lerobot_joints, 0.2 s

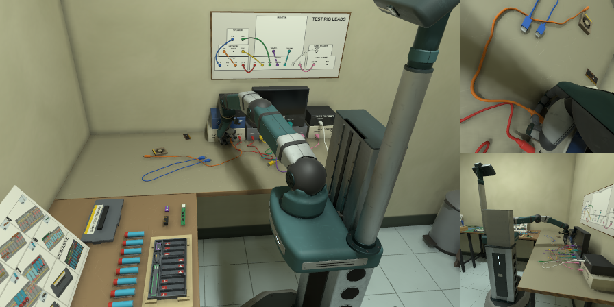R joints 76 72 38 59 -78, 197 -688 832, -57 -16 -81, 82 -8 -56, 0, tips 19 36 106, 20 55 108, 7 45 62. Torso joints 606. Base. Camera 380 765 1633, -10 -85 -51, -99 11 2
{"j1.pos": 76.3, "j2.pos": 72.3, "j3.pos": 38.5, "j4.pos": 58.7, "j5.pos": -77.8, "grip.pos": 0, "thumb_x.pos": 19.1, "thumb_y.pos": 35.7, "thumb_z.pos": 105.9, "index_x.pos": 19.8, "index_y.pos": 55.4, "index_z.pos": 108.1, "middle_x.pos": 6.7, "middle_y.pos": 45.5, "middle_z.pos": 62.2, "t1.pos": 606.1, "forward.pos": 0.0, "left.pos": 0.0, "turn_left.pos": 0.0}

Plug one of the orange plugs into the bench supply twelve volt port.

{"j1.pos": 76.6, "j2.pos": 70.0, "j3.pos": 42.7, "j4.pos": 54.9, "j5.pos": -74.0, "grip.pos": 0, "thumb_x.pos": 19.1, "thumb_y.pos": 42.7, "thumb_z.pos": 102.9, "index_x.pos": 20.6, "index_y.pos": 48.0, "index_z.pos": 103.3, "middle_x.pos": 6.7, "middle_y.pos": 45.4, "middle_z.pos": 62.4, "t1.pos": 606.0, "forward.pos": 0.0, "left.pos": 0.0, "turn_left.pos": 0.0}
